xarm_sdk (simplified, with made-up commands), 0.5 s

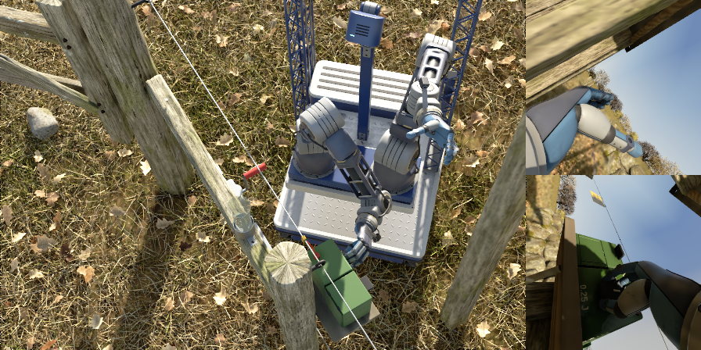R 642 67 884, 80 -57 -17, 51 51 69, 19, tips 10 22 103, 27 54 104, 4 53 103, -10 54 101. L 493 225 1357, 83 -33 45, -33 -94 -8, 81, tips 13 10 103, 18 -89 104, 3 -89 105, -11 -90 102. Camera 1373 213 2888, -42 -20 -89, -27 96 -9
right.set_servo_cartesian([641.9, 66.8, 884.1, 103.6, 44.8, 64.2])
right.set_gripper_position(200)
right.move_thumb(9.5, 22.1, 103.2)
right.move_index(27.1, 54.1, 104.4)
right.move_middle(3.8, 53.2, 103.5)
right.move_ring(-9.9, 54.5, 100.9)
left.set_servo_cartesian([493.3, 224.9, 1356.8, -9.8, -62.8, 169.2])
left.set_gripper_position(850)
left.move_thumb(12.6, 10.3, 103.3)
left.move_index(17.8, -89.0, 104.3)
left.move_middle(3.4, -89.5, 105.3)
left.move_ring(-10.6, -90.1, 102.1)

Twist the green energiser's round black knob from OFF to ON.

right.set_servo_cartesian([640.9, 71.8, 882.8, 99.1, 32.8, 62.0])
right.set_gripper_position(0)
right.move_thumb(25.5, 50.4, 91.6)
right.move_index(16.8, 32.2, 94.3)
right.move_middle(3.8, 49.2, 101.5)
right.move_ring(-10.1, 52.8, 102.0)
left.set_servo_cartesian([493.6, 225.0, 1356.7, -9.8, -62.8, 169.1])
